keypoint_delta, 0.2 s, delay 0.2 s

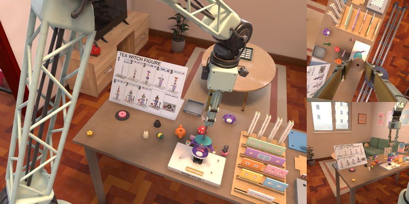R 235 636 652, 0 100 0, -17 -1 -99, 53. Camera 956, 2 66 75, 100 -3 0

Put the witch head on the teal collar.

R500540500500500496501500505
